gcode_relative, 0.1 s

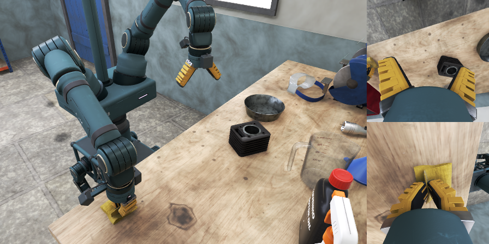R 639 -394 925, -13 1 -99, -99 5 13, 1. L 586 -5 1126, 0 0 -100, 43 91 0, 87. Camera 1052 -628 1517, -53 62 -58, 76 65 1

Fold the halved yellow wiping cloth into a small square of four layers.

T1 G91 G1 X0.0 Y0.2 Z0.4 A0.0 B0.0 C0.0 S27.2
